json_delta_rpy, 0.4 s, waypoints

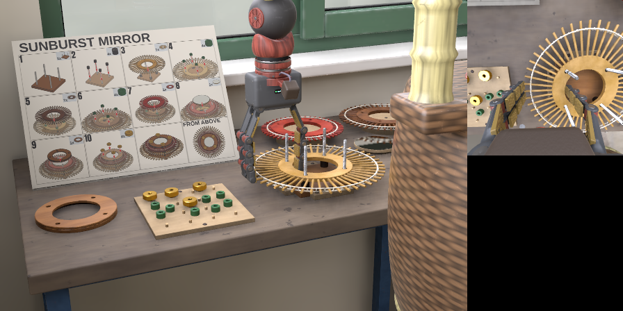R 443 224 45, 0 0 -100, 10 -99 0, 86. Camera -647 569 474, 92 -23 -33, -25 -97 -3

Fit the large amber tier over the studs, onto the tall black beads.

{"arm": {"position": {"x": 0.1, "y": -0.1, "z": -0.6}, "grip": 0.85}}
